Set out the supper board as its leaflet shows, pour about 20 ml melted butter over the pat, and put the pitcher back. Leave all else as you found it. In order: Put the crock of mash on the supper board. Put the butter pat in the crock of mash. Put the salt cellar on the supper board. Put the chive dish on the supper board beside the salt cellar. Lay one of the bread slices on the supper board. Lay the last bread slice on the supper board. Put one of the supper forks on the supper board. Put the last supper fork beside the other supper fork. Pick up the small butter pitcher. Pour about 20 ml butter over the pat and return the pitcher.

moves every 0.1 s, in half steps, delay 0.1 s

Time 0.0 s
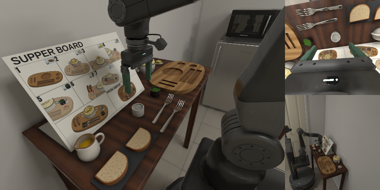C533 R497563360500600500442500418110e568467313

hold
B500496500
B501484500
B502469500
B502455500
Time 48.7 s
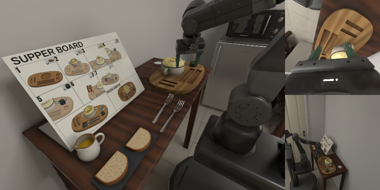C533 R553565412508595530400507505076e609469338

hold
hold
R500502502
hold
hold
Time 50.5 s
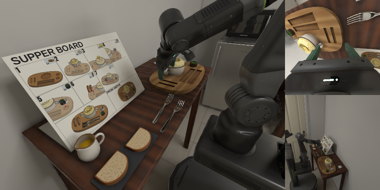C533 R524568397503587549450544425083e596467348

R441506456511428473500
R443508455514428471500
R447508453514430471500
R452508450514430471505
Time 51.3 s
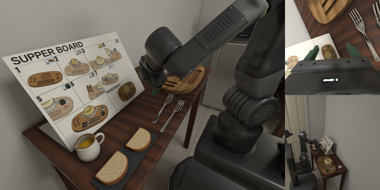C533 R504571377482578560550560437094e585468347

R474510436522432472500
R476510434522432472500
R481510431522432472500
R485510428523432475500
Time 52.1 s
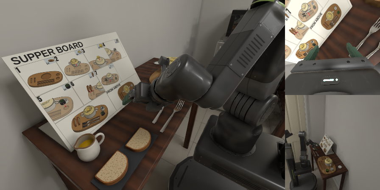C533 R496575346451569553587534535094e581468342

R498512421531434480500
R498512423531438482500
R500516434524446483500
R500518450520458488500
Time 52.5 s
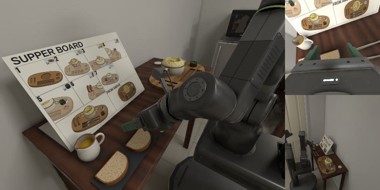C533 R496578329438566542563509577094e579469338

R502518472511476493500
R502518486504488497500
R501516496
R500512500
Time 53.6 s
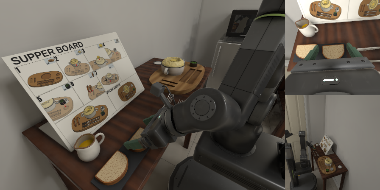C533 R496583323435566537549500587094e575470333

hold
R502502502
R502506502
R502510502
R502514500
R502518500
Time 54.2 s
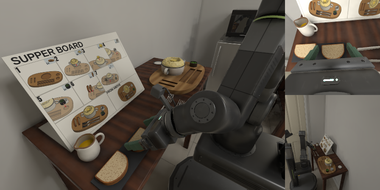C533 R496585323435566537549500587094e574470332

R502520502
R502516502
R500510502
R500506502
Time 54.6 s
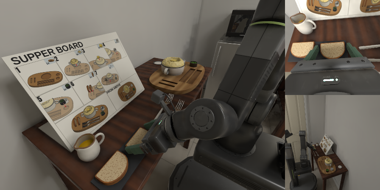C533 R496589323435566537550500587094e570472329

hold
hold
R502500500500500500486
hold
hold
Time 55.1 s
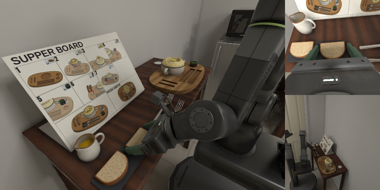C533 R496589323435566537549500587094e569472329

hold
hold
hold
R500498502500500500494
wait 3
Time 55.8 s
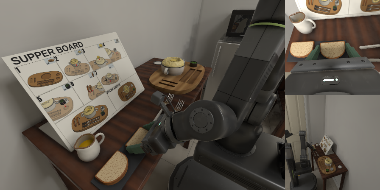C533 R496589323435566537550500587085e569472329

hold
R502498502
R502490502
R502482502
R501468504498504502500
R503458508496508503500
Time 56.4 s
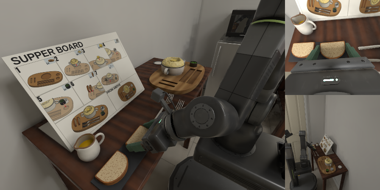C533 R496585323435566537550501586085e573470332

R508456519489522507500
R512462532482536512500
R516474546473550519500
R521482555469562522500
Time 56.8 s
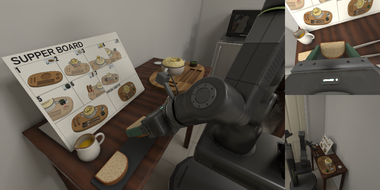C533 R499578330439566544569517570085e580469338

R523486559468566526500
R525488560468568526500
R525488560470568528500
R525488558472568529500
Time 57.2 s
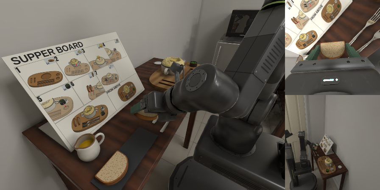C533 R503575341450568554586541529085e583468341

R525490558472566531500
R525490560474566531500
R525492560476568531500
R525494558478568531500
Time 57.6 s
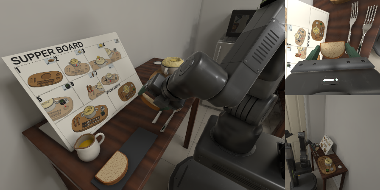C533 R509573355465570562573562471085e587468345

R525496556480568534500
R525496556480568534500
R525498556482570534500
R525500556484570534500
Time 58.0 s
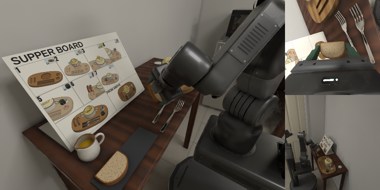C533 R513572365478573565537568436085e589467347

R525504556486568534500
R525504554486568534500
R525504554488570535500
R523504553490570533500
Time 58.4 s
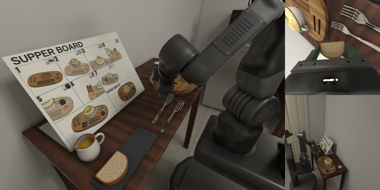C533 R519573377493577564482562423085e590467348

R523504553490570533500
R523502553492570533500
R525502554494572531500
R523502553494572531500
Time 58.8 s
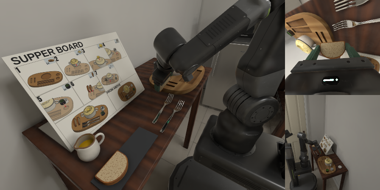C533 R525574390507582557427543448085e589467349

R523504553496572532500
R524504551496572530500
R522504551498572530500
R522502551498572528500
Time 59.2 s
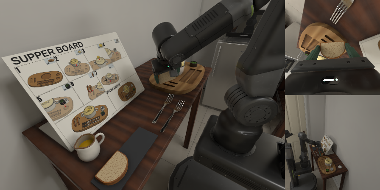C533 R529575401516587547403522494085e587468350

R522502551499572526500
R520504549499568526500
R517508542501558522500
R514510532500546516500
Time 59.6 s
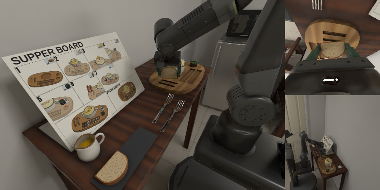C533 R534576412521591536409504542085e584468352

R508514519501528508500
R503516506501512504500
R502516500
R502512500
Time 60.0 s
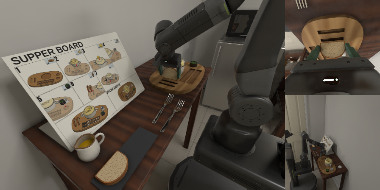C533 R535580414521592534416500554085e580468354

hold
R500502500
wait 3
R500500498
R500502498
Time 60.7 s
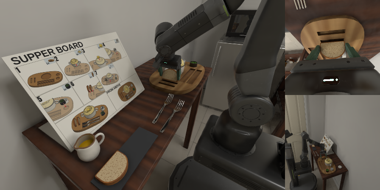C533 R535581414521592534416500554085e580468354

R500506500
R500508500
R500508500
R502506500
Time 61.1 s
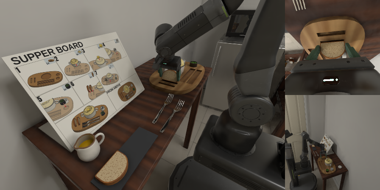C533 R535582414521592534416500554085e579468354

R504506502
R503508504500500498500
R500506502509500493500
R496506498520500488500
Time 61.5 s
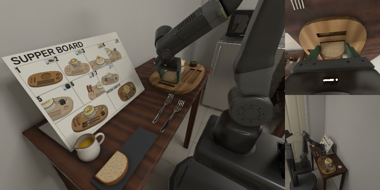C533 R535584415524590536416500554085e576469355

R497506496524500485500
R499508494526500483500
R499506496526500483500
R499504496524498485500
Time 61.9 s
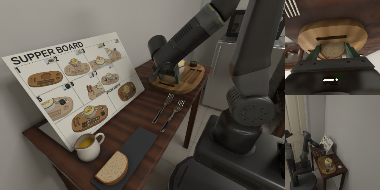C533 R534585414532580550416500554085e570470356

R498502498513500492500
hold
hold
hold
hold
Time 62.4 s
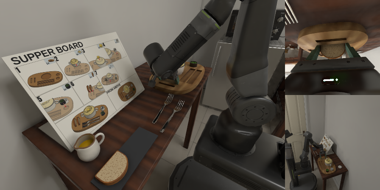C533 R534585414536574557416500554085e564471356

hold
R502500498
hold
R502500498
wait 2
R500500498500500500514
R500500500500500500511
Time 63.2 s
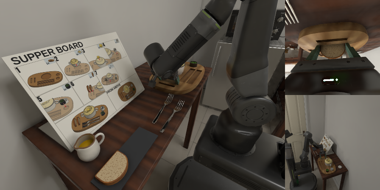C533 R534586413536574557416500554085e564471356

hold
hold
hold
R502498498
R500498498
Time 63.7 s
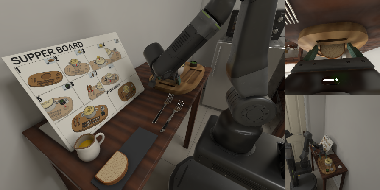C533 R534585413537574557416500554099e564471356

R497494494
R493486489
R489472478500498500500
R482462467
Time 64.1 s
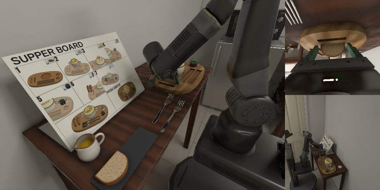C533 R533582411536574557415500553096e567471354

R474460452500492500500
R467464441500484500500
R461472425502472500500
R455480412502462500500
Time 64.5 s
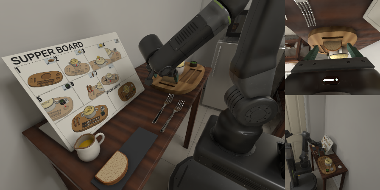C533 R526575398529573562410500543096e574469349

R449486397500454500500
R444490388500450500500
R440492382500446500500
R441492380500444500500
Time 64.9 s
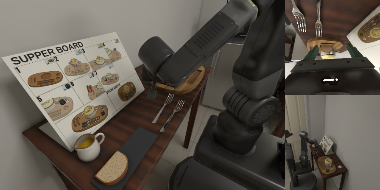C533 R516572378509573568401499513096e577468345

R439492377500444500500
R439492375500444500500
R437494373500444502500
R440494371500444502500
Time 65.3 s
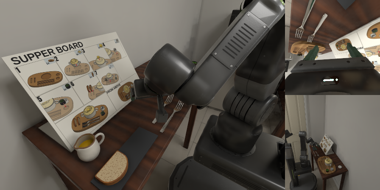C533 R501570348477572566406499467096e577469338

R438494371500444500500
R440496371500444500500
R440498371500444500500
R443498376500446500500
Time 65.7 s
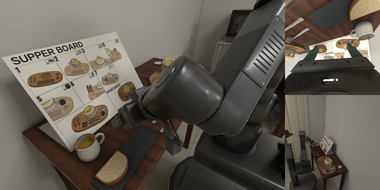C533 R489569320453571552426500433096e574470331

R451502393500454500500
R462508417500464502500
R476516451500476502500
R489518476
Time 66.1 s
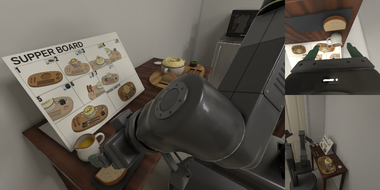C533 R481570302441571539445500416096e571472326

R497516494498496500500
R498512500
hold
R502502502
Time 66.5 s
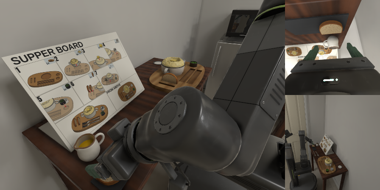C533 R480574300440571537448500415096e569473323

hold
hold
R500500502
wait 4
R499498504
hold
hold
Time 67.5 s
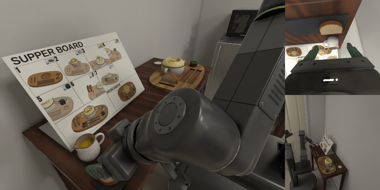C533 R480574301440571537448500415096e569473324

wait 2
R502500502
R502502502
R502506502500502500500
R500514502
R500524502500504500500
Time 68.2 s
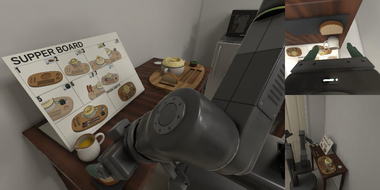C533 R480575301440571537447500415096e568474323

R502538502
R502548502
R502548502
R500542502
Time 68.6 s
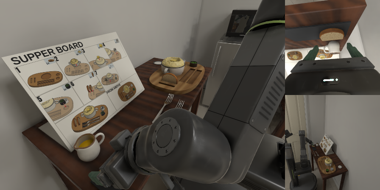C533 R480583301441571538446500416096e563476318

R500528502
R500516502
R502506502
R502502502
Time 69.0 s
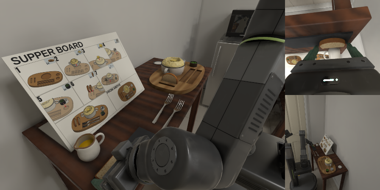C533 R480589301441571538446500416096e560478315

hold
R500500500500500500484
hold
hold
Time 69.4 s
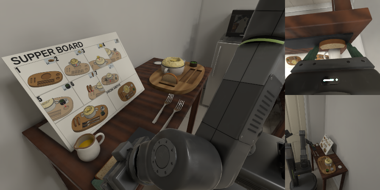C533 R480589301441571538446500416096e560478315

R502498502
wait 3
R500500502500500500494
hold
hold
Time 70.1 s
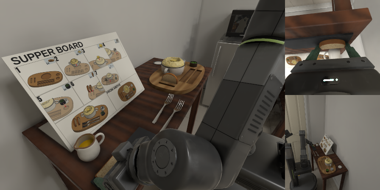C533 R480589301441571538446500416085e560478315

hold
R502498502
R502496502
R502490502
R502482502
R501468504502500498500
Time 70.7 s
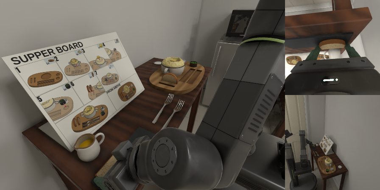C533 R480588301441571538446500416085e561477316

R505458511504498497500
R514458532511496489500
R525464556521492480500
R536474581530488470500
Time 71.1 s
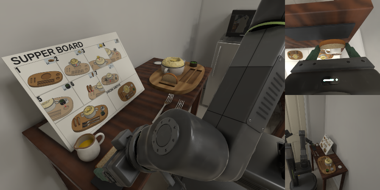C533 R482580306444572541448509415085e567474323

R546484601535484460500
R552488615536480452500
R557488624533476446500
R561488627528474439500
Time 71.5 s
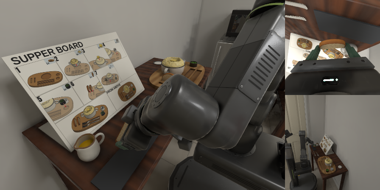C533 R491577324457574552465539415085e571471330

R560490629524474437500
R562494629518472436500
R563496627510470435500
R563498625502468436500
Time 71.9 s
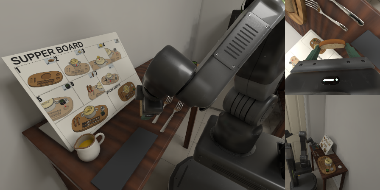C533 R505575354484580558511560421085e580468343

R561498625496466437500
R561500625489462440500
R559500622483462441500
R557502620479460447500
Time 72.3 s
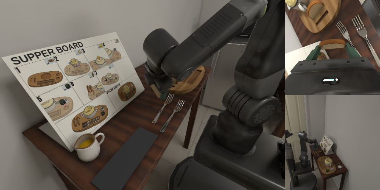C533 R516575378504584554551544426085e584468347

R554504614476460453500
R546508597478466463500
R535512573481474473500
R521516545488484484500
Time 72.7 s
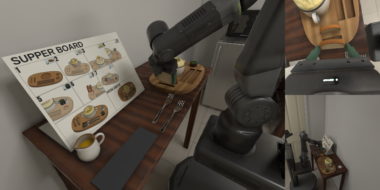C533 R527576401521589542580510440085e582468350

R507518521497492494500
R501516506
R502512500500500498500
hold
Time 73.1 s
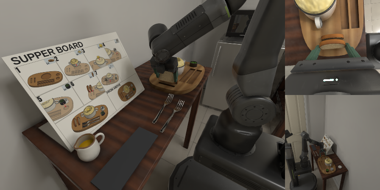C533 R530580407524589539584500446085e577468353

R500502500
hold
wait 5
R500500498
hold
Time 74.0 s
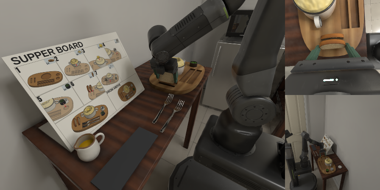C533 R530580407525589539584500446085e577469353

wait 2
R500502500
R500504500
R500506500
R500508500
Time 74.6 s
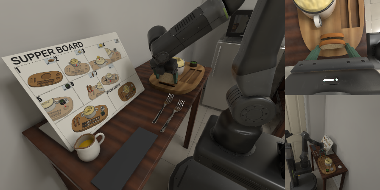C533 R530581407525589539584500446085e577469353

R502508502
R502506502
R504506502
R504506502502498500500
